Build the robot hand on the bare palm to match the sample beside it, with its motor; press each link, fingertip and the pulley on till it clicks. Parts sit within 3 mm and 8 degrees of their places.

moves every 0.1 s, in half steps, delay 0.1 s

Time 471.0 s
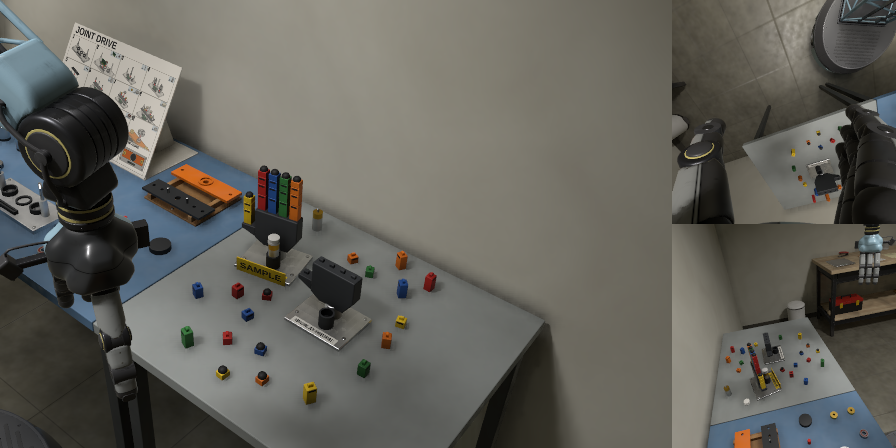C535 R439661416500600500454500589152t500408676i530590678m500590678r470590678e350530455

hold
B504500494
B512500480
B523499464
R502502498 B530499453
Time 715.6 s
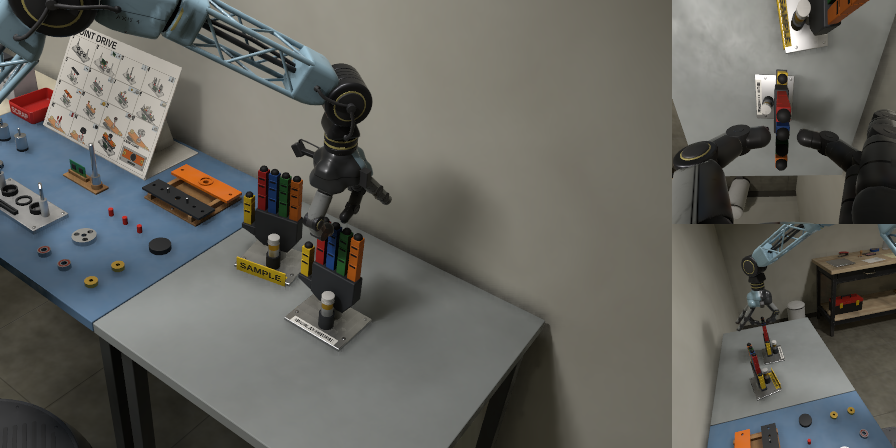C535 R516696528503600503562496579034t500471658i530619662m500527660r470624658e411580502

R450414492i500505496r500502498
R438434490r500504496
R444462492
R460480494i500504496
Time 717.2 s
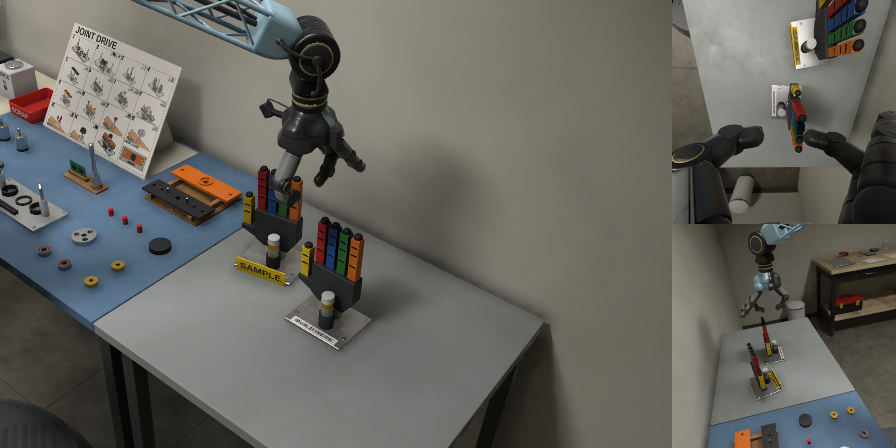C535 R502677526503600503562496579048t500463657i530622660m500534660r470620661e394568501

hold
hold
Rr500503497
hold
Rr500503497
Rr500503497
Rr500503497
hold
Rr500505496
hold
hold
Rr500505496
Rr500505496
hold
hold
Rr500502498
done
